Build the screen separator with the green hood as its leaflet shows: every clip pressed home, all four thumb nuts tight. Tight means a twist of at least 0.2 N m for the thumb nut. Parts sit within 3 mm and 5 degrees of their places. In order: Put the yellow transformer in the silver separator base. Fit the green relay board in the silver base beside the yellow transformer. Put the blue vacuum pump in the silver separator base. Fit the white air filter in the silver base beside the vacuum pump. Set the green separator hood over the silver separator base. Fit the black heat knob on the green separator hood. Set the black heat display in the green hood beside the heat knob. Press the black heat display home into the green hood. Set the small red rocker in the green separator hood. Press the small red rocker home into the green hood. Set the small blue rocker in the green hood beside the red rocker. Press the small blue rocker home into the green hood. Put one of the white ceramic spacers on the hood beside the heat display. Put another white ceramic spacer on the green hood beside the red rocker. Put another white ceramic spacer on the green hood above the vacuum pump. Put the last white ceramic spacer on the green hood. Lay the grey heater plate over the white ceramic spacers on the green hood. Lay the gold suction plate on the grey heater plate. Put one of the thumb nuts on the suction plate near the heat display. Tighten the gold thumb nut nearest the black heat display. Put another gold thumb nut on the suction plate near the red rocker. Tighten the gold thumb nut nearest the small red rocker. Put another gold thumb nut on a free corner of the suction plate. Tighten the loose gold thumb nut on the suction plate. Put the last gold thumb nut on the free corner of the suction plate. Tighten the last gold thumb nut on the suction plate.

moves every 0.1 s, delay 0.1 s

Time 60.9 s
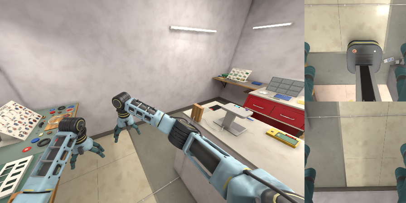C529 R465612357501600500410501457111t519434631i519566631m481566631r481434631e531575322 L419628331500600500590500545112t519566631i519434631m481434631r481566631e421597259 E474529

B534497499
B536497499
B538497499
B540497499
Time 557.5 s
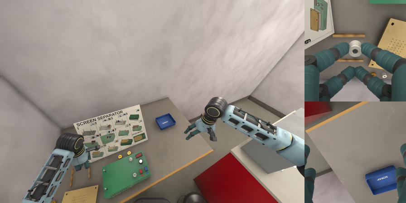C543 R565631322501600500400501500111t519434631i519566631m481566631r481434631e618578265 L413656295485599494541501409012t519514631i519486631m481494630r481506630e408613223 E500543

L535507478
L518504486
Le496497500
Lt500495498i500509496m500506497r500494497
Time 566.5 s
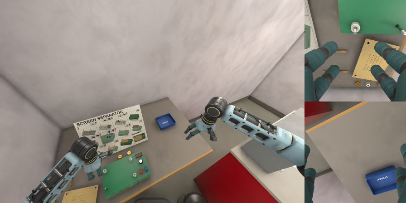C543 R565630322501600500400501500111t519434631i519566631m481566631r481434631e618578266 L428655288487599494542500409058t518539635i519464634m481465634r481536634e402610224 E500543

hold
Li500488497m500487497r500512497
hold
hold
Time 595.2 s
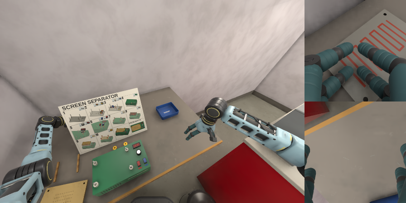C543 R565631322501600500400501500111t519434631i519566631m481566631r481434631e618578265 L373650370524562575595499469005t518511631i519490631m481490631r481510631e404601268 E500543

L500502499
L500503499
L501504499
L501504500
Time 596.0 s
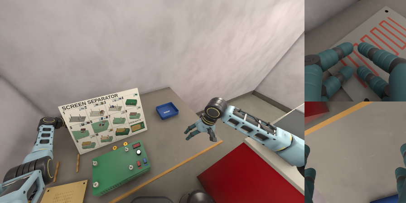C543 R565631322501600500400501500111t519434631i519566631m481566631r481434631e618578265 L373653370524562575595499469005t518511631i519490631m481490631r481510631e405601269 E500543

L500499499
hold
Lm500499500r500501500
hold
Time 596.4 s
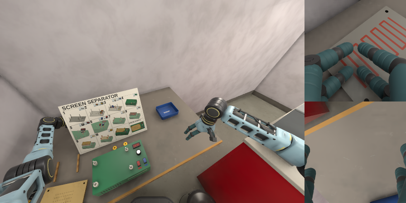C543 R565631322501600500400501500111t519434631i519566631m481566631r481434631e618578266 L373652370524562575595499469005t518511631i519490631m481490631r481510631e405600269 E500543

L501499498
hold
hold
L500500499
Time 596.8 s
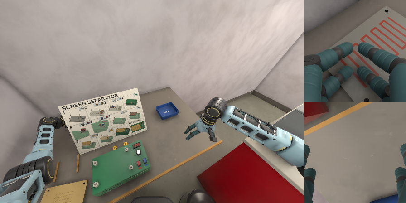C543 R565631322501600500400501500111t519434631i519566631m481566631r481434631e618578265 L373652370524562575595499470005t518511631i519490631m481489631r481511631e405601269 E500543

L500501499
L500502499
hold
L501503499
L500503498
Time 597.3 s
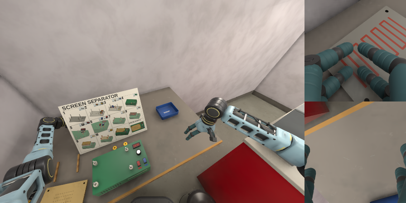C543 R565631322500600500400500500111t519434631i519566631m481566631r481434631e617578266 L373653370524562575595499470005t518511631i519490631m481489631r481511631e404600270 E500543

L497503497500498500500
L493503495500495500500
L489503494500492500500r500499500
L486503492500491500500
L484503492500489500500
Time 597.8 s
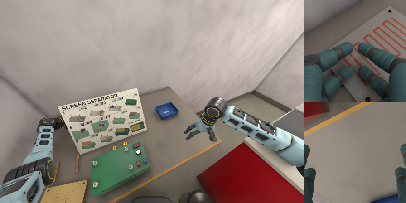C543 R565631322500600500400500500111t519434631i519566631m481566631r481434631e617578266 L371653369521561576596499474005t518511631i519490631m481489631r481512631e404602268 E500543

L482503491499488501500r500497500
L480503490499486501500r500496499
L478503490500486501500
L477503489500485500500r500495499
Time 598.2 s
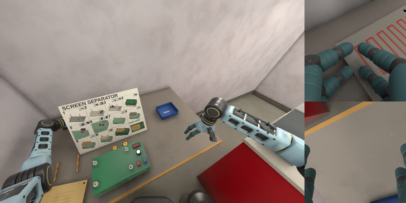C543 R565631322500600500400500500111t519434631i519566631m481566631r481434631e617578266 L364652367510562578599499488005t518511631i519490631m481489631r481513632e404605263 E500543

L477503489500485500500r500495499
L478501490500485501500r500497499
L480500491500486501500r500501500
L483500491500487501500
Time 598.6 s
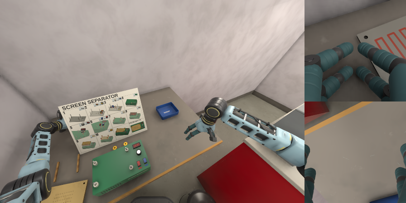C543 R565631322501600500400501500111t519434631i519566631m481566631r481434631e618578265 L358654363497562578600499505005t518511631i519490631m481489631r481509631e405607259 E500543

L486501492501489500500
L487503493501490500500
L489504494500492500500
L493505496500494500500
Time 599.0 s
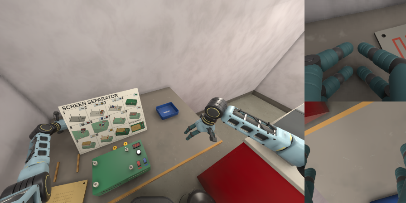C543 R565631322501600500400501500111t519434631i519566631m481566631r481434631e618578266 L352654361487561578599499517005t518511631i519490631m481489631r481511631e405608259 E500543

L496505497
hold
Lr500496499
hold
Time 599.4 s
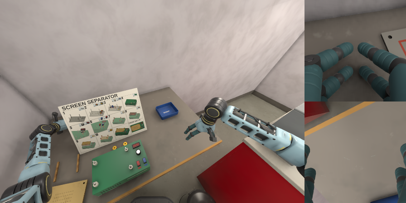C543 R565631322500600500400500500111t519434631i519566631m481566631r481434631e617578266 L350654361484561578598499521005t518511631i519490631m481489631r481513632e405608259 E500543

Lr500495499
Lr500494499
L499501500500500500500
L498499499r500493498
L498497498499500501500r500493498
L499493498498504501500
L501489497497509501500r500500499
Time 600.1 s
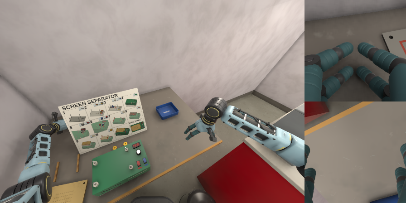C543 R565631322501600500400501500111t519434631i519566631m481566631r481434631e618578266 L351654360484562577598499521005t518511631i519490631m481490631r481508630e406608258 E500543

L503487497497514501500r500503501
L505488498496516501500
L505489499496517501500
L505489499496517500500
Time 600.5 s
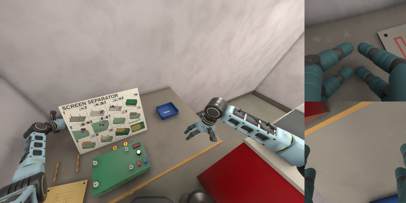C543 R565631322501600500400501500111t519434631i519566631m481566631r481434631e618578266 L352650360494564576600500507005t518511631i519490631m481489631r481509631e402605259 E500543

L504488499496518500500
L504488498496518500500
L504487498496518500500
L504487498496517500500
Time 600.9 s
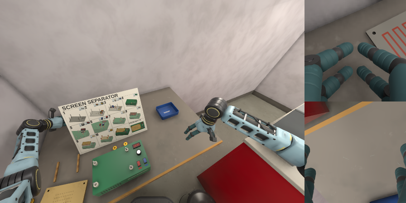C543 R565631322501600500400501500111t519434631i519566631m481566631r481434631e618578265 L353647360509568573599501487005t518511631i519490631m481489631r481510631e398599263 E500543

L504489498496514500500
hold
hold
hold
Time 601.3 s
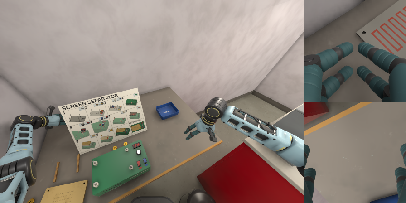C543 R565631322501600500400501500111t519434631i519566631m481566631r481434631e618578265 L354644360519570568596500473005t518511631i519490631m481489631r481510631e396594267 E500543

hold
L501499499
Lt500501500i500499500r500502500
Lt500515504i500485504m500485504r500516504
Lt500536504i500464504m500461504r500541503
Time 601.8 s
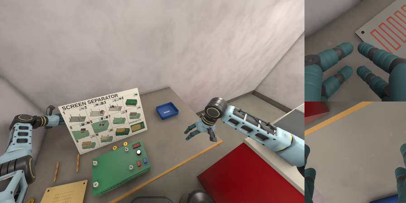C543 R565631322501600500400501500111t519434631i519566631m481566631r481434631e618578265 L354644360519571568596500473005t518511631i519490631m481489631r481510631e396593267 E500543

Lt500564493i500431491m500437495r500561495
Lt500568478i500432481m500435483r500570478
Li500450479m500455483r500550478
Li500473482m500473483r500529482
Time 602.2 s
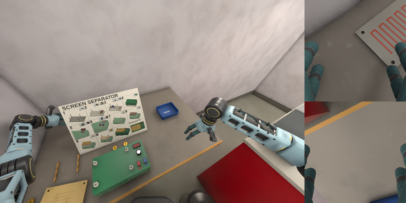C543 R565631322501600500400501500111t519434631i519566631m481566631r481434631e618578265 L354644360519571568596500473112t518581623i519424626m481426628r481576626e396593267 E500543

Lt500507494m500485488
hold
L501499498t500502498i500498498
L500499497 B500501499
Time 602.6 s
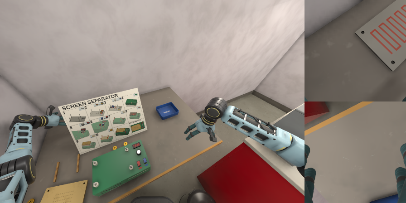C543 R565631322501600500400501500111t519434631i519566631m481566631r481434631e618578265 L354644360519571568596500473112t518593614i519408614m481407614r481594613e396593267 E500543

L499499494500499500500 B500501496
L497499491 B501502494
L496499488500498500500 B501504492
L494499484500498500500 B502505490
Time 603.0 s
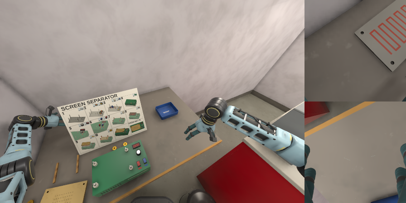C543 R565631322501600500400501500111t519434631i519566631m481566631r481434631e618578265 L354644358519571568597500474112t518592614i519408614m481406613r481594613e395595265 E500543

L492499481500497500500 B502505487
L491499478500496500500 B502506486
L491499475500496500500 B502507484
L490499472501496500500 B503508482
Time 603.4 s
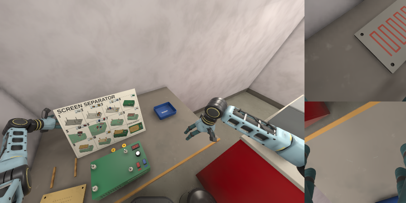C543 R565631322501600500400501500111t519434631i519566631m481566631r481434631e618578265 L351644353517571569597500477112t518592614i519408614m481406613r481594613e395597260 E500543

L489500469501495500500 B503508480
L489500467500495500500 B503509480
L489500465500494500500 B503509479
L489499463500494500500 B503509477
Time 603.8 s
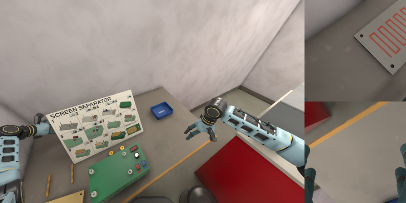C543 R565631322501600500400501500111t519434631i519566631m481566631r481434631e618578266 L348644344513570570598500482112t518592614i519408614m481406613r481594613e395601251 E500543

L489499462500494500500 B503510476
L490498461500494500500 B504510477
L489499461500494500500 B504510477
L490500461500494500500 B503510476
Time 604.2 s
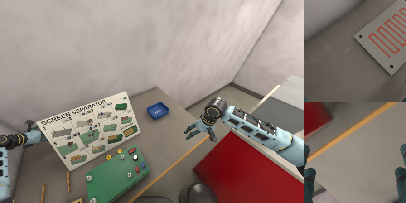C543 R565631322501600500400501500111t519434631i519566631m481566631r481434631e618578265 L344644331507570571599500490112t518592614i519408614m481406613r481594613e396605240 E500543

L491500461500494500500 B503510476
L492499460500494500500 B503510477
L493499461500494500500 B503510478
L494499463500495500500 B503509479
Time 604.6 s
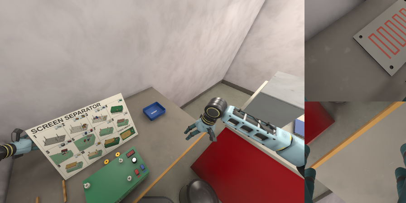C543 R565631322501600500400501500111t519434631i519566631m481566631r481434631e618578266 L341644320503570571600500496112t518592614i519408614m481406613r481594613e398607232 E500543

L494500465500495500500 B503508480
L496499467500495500500 B503508481
L497499469500495500500 B503508483
L497499472500496500500 B502507485
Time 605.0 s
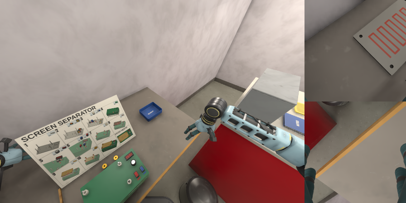C543 R565631322501600500400501500111t519434631i519566631m481566631r481434631e618578265 L338644307498570571600500503112t518592614i519408614m481406613r481594613e402609223 E500543

L497500475500496500500 B502506486
L498500478 B502505488
L499499482500497500500 B501504491
L500499486 B501503493
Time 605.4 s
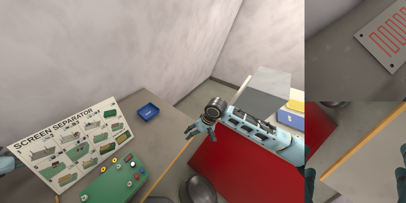C543 R565631322501600500400501500111t519434631i519566631m481566631r481434631e618578266 L337644299495570571600500507112t518592614i519408614m481406613r481594613e404610219 E500543

L500499489 B501502495
L500499493500499500500
hold
hold
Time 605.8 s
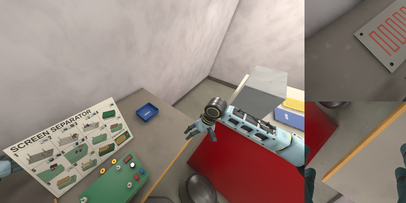C543 R565631322501600500400501500111t519434631i519566631m481566631r481434631e618578266 L337644296494570571600500508112t518592614i519408614m481406613r481594613e405610217 E500543

hold
hold
hold
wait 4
L504500504499507500500t500495503i500505504m500505504r500495504
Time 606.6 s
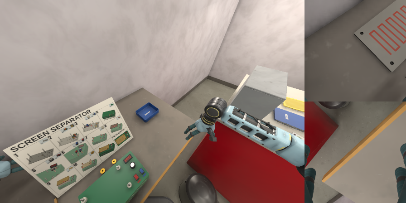C543 R565631322501600500400501500111t519434631i519566631m481566631r481434631e618578266 L337644296494570571600500509112t518592614i519408614m481406613r481594613e405610217 E500543

L508501508498513501500t500487509i500513509m500513509r500487509
L511501512498519501500t500487508i500513508
L513502514497521501500t500488508i500512507m500512507r500489506
L512501515497521501500t500491506i500509506m500511507r500490506
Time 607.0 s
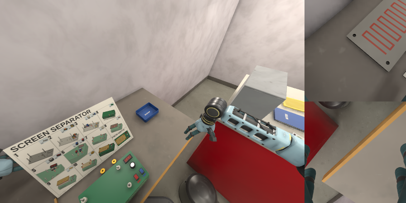C543 R565631322501600500400501500111t519434631i519566631m481566631r481434631e618578266 L339645299503572570600501495112t518580623i519419622m481416620r481584621e403609219 E500543

L513501515497521501500i500507504m500510506r500491506
L513501515497521501500t500493504i500506504m500506504r500494504
L513501515497521501500i500506504m500506504r500494504
L513501515497521501500i500505503m500505503r500494503
